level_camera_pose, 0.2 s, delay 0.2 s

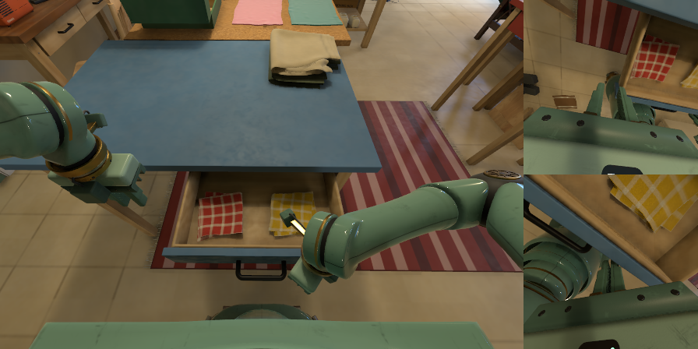R 101 499 73, 0 100 0, 64 0 77, 3. L -258 369 178, 0 100 0, 100 0 0, 24. Base. Head 0 57. Camera 1230, 0 84 54, 100 0 0
R525625268500600500564500577003 L436592294500600500600500500024 B500500500 E500500

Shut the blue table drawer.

R525625274499600508569495572007 L436592295
